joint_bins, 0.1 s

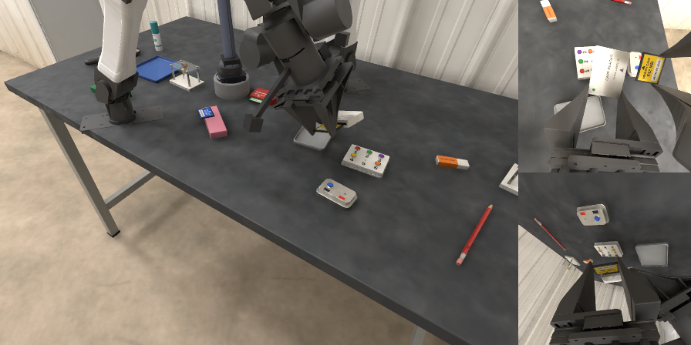R joints 47 28 74 47 73 -72, 399 81 121, 11 55 -83, -81 -43 -40, 42. L joints 60 1 127 48 133 -96, 324 136 99, 62 28 -73, 43 -90 1, 49. Camera 804 -150 442, -70 20 -68, 27 96 0

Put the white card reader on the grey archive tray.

128 129 127 128 128 128 108 128 128 128 128 128 128 132
